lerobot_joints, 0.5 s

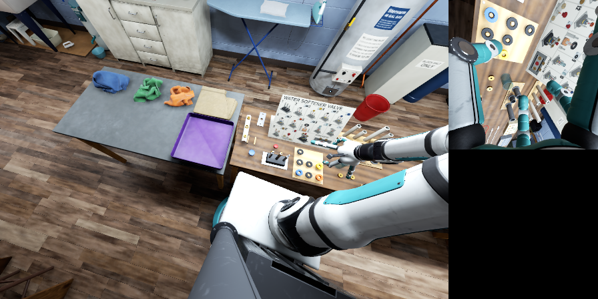R joints 33 14 135 42 24 -47, 447 -173 1099, 32 11 -94, 87 -42 25, 84, tips 0 -57 147, 113 -37 129, 27 38 147, -27 38 147, -113 -37 129. Torso joints 862. Base. Camera -5 208 1785, 37 15 -92, 38 -93 0
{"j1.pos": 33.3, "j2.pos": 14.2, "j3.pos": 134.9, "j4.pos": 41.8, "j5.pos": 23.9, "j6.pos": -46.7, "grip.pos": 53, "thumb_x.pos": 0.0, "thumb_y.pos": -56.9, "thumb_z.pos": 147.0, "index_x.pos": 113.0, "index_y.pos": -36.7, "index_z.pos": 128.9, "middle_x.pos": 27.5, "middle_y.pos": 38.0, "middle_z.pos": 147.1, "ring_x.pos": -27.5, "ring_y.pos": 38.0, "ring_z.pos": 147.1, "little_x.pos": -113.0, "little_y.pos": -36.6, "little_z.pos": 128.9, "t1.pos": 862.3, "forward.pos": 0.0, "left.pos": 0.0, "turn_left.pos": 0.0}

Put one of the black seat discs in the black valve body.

{"j1.pos": 27.3, "j2.pos": 30.2, "j3.pos": 126.6, "j4.pos": 2.7, "j5.pos": 22.0, "j6.pos": -27.0, "grip.pos": 35, "thumb_x.pos": 0.0, "thumb_y.pos": -36.9, "thumb_z.pos": 147.1, "index_x.pos": 113.3, "index_y.pos": -36.7, "index_z.pos": 128.7, "middle_x.pos": 20.5, "middle_y.pos": 27.4, "middle_z.pos": 147.1, "ring_x.pos": -20.4, "ring_y.pos": 27.4, "ring_z.pos": 147.1, "little_x.pos": -113.3, "little_y.pos": -36.7, "little_z.pos": 128.7, "t1.pos": 862.3, "forward.pos": 0.0, "left.pos": -0.1, "turn_left.pos": 0.0}
